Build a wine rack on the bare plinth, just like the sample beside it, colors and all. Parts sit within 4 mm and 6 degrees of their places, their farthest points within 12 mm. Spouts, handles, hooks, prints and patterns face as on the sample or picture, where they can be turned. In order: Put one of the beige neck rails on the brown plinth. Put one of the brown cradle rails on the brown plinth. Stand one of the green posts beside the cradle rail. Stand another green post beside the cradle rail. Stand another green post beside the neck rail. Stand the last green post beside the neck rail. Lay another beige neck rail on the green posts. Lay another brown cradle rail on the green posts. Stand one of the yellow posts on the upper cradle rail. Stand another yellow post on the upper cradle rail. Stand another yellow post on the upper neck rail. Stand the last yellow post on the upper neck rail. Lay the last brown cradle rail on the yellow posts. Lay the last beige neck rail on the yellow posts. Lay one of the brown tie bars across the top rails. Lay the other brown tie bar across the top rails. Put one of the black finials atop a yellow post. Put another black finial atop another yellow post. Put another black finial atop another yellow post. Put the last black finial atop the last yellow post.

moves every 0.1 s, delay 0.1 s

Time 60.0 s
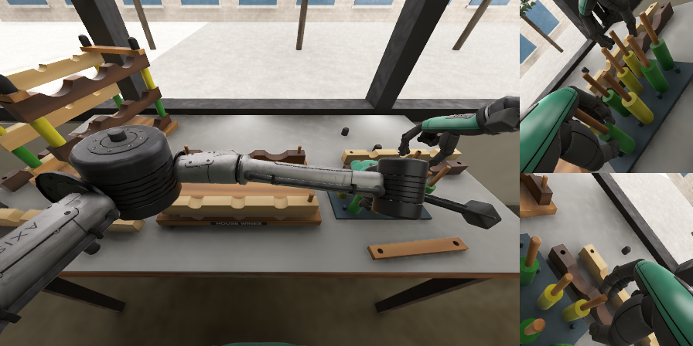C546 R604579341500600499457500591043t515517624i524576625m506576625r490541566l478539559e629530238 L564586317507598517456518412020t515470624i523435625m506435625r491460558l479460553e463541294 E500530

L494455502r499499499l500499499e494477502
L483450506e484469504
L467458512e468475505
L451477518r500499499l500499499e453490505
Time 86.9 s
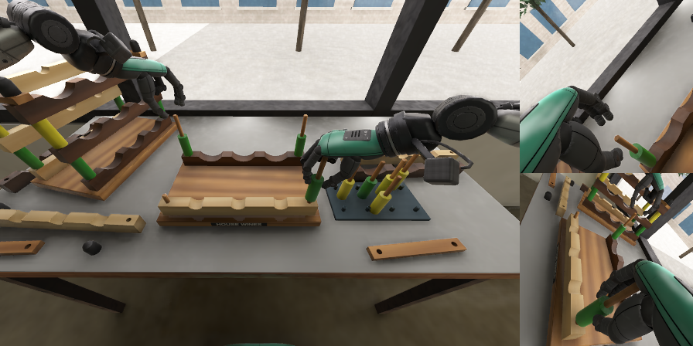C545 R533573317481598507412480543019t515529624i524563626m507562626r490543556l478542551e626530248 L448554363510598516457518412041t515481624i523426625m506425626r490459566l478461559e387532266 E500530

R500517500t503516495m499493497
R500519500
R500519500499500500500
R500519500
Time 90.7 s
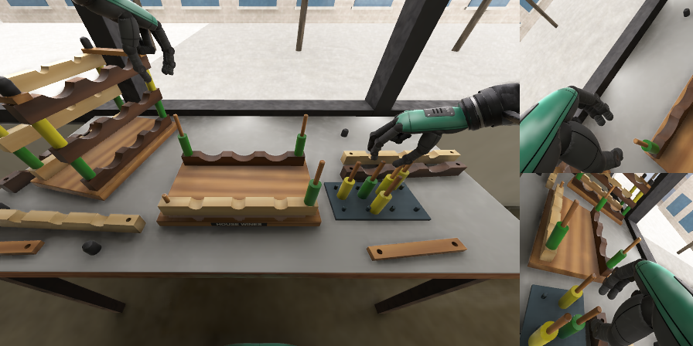C545 R576572332483598508412482543036t515522624i524571625m506573625r490540566l478539559e629532240 L448534362499600500456499410041t515481624i523426625m506425626r490459566l478461559e398522275 E500530

R500523500t500499500i500499500m500500501r500501500l501500500
R500523500t500504500i500498500m500498500r500500499l501500500
R500523500t500497501i500502501m500500501r500500501l500500501
R500523499i500502500
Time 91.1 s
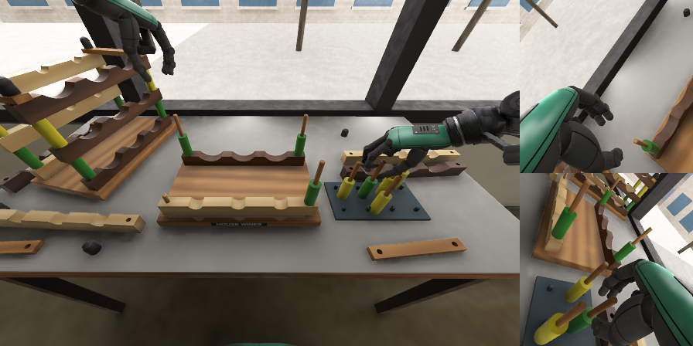C545 R576581332483598508412482543031t515525624i524569625m506571625r490540565l479539559e629533240 L448534362499600500456499410041t515481624i523426625m506425626r490459566l478461559e398522276 E500530

R500522500r500500501
R500518500
R500514500
hold
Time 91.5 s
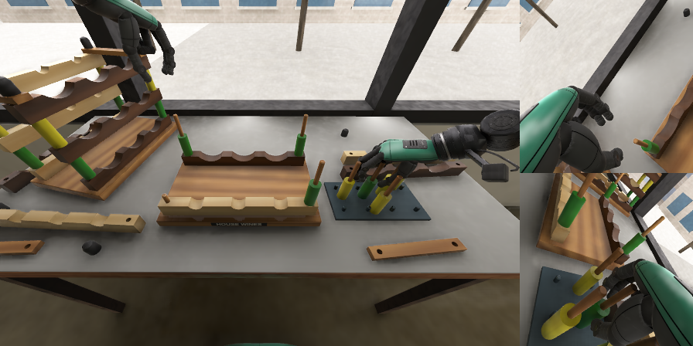C545 R576589332483598508412482543034t515522624i524571625m506571626r490540566l478539559e628535241 L448534362499600500456499410041t515481624i523426625m506425626r490459566l478461559e398522275 E500530

R500502499
hold
hold
R500500500t500503500i500498500m500497500
Rt500505500i500496500m500494500
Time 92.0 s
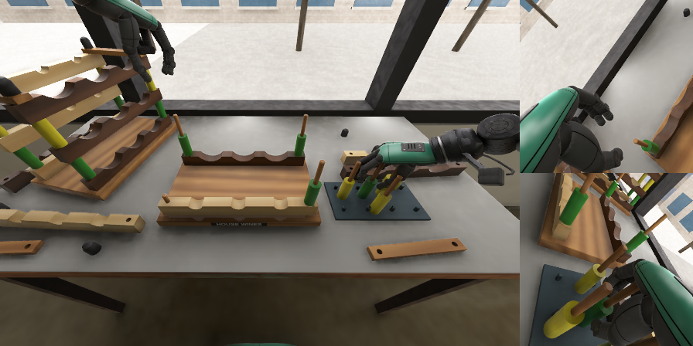C545 R576591331483598508412482543034t515522624i524571625m506571626r490540566l478539559e628535241 L448534362499600500456499410041t515481624i523426625m506425626r490459566l478461559e398522276 E500530

Rt500505500i500496500
Rt500504500i500496500m500494500
Rt500504500i500495500m500494500
Rt500504500m500494499
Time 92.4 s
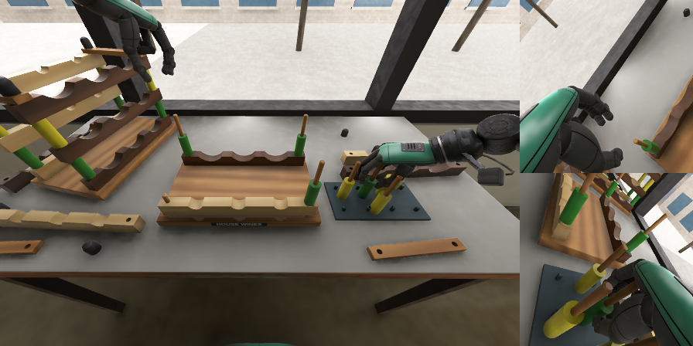C545 R576591331483598508412482543022t515528625i524566625m506564626r490540566l478539559e628535241 L448534362499600500456499410041t515481624i523426625m506425626r490459566l478461559e398522276 E500530

Rt500499500m500500499
Rt500506498m500497498r500500499
Rt501513496i499496498m500494497r500500497l501500498
Rt501518495i499494498m499492497
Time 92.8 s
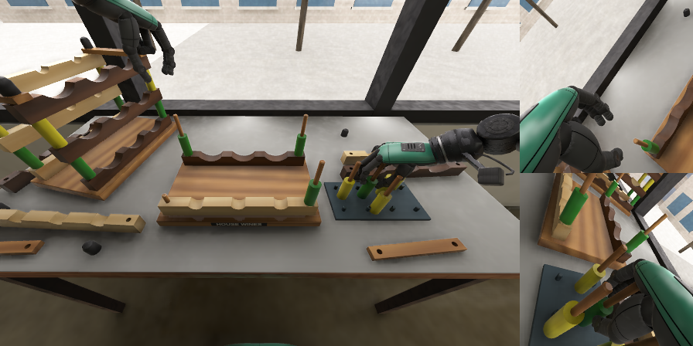C545 R576591331483598508412482543021t515528624i524564625m506563625r490540565l478539559e628535241 L448534362499600500456499410041t515481624i523426625m506425626r490459566l478461559e398522276 E500530

Rt501516496r500500497l501501497
Rt501515496r500500497
Ri499493498m500492497r500500497l501500498
Rr500500497l500500498
R500498500
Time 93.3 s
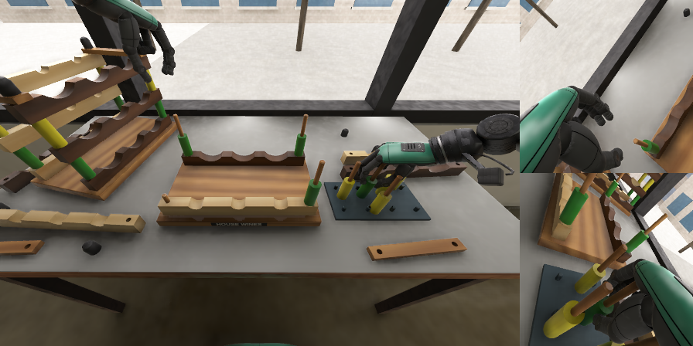C545 R576591331483598508412482543019t515530624i524564625m506562625r490540561l479540555e628535241 L448534362499600500456499410041t515481624i523426625m506425626r490459566l478461559e398522275 E500530

R500493500r500501497l500500498
R500484500
R500470499r500501498l500501498e502492496
R500456499
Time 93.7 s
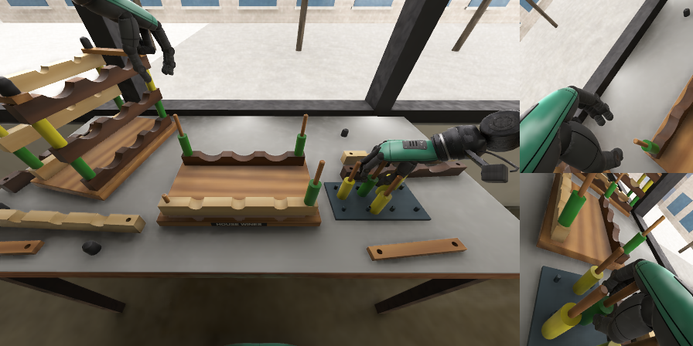C545 R576588332483598508412481543019t515530624i524564625m506562625r490541558l479540553e628535240 L448534362499600500456499410041t515481624i523426625m506425626r490459566l478461559e398522275 E500530

R499442499
R496436499r499501499l500501499
R484437497500500499500
R470445496
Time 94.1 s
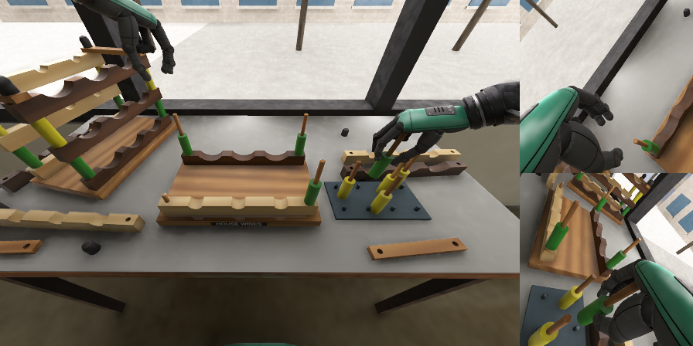C545 R575566331483598508412481543019t515530624i524564625m506562625r490542557l478541552e628531240 L448533362499600500456499410041t515481624i523426625m506425626r490459566l478461559e398522275 E500530

R453462494e495486516
R441480493e493486518
R434497492e492489520
R433506492e489491523
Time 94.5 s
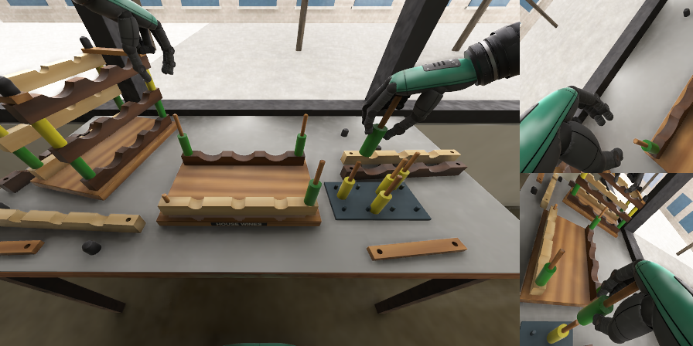C545 R555550329485599508412483543019t515530624i524564625m506562625r490542556l478542551e625525248 L448534362499600500456499410041t515481624i523426625m506425626r490459566l478461559e398522276 E500530

R433509492e486490527
R433508492e482487530
R432509492e478486533
R432509492e474485534
